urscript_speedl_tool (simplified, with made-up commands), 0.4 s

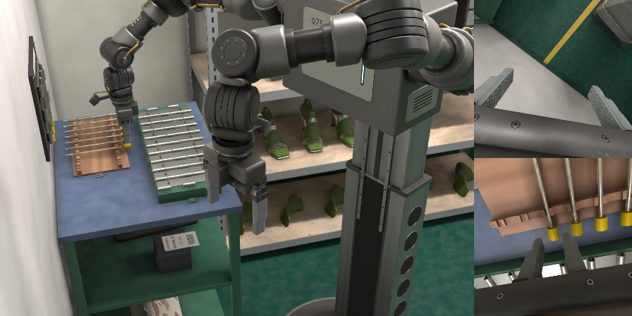R -372 1043 1771, 0 100 -1, -26 1 97, 27. L -18 691 909, 0 100 0, 66 0 -75, 110. Base. Camera 1105, -1 54 84, 100 2 0

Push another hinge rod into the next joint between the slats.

right: speedl(in_tool([0.002, 0.003, 0.004, 0.00, 0.00, 0.00]), a=5)
right: rq_move(191)
left: speedl(in_tool([0.000, 0.000, 0.000, 0.00, 0.00, 0.00]), a=5)
left: rq_move(0)
set_base([0.000, 0.000, 0.000])
